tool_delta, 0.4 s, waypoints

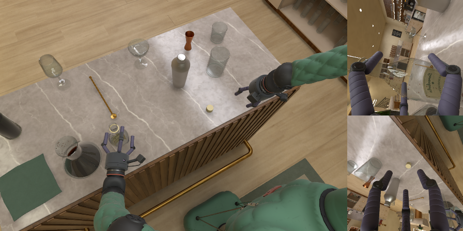R 317 820 470, -18 95 25, 27 29 -92, 63. L -173 868 331, 2 0 100, 70 71 -1, 102. Camera 1047, 3 91 42, 100 -4 0

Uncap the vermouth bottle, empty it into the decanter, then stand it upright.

R500500500500500500500 L521478440
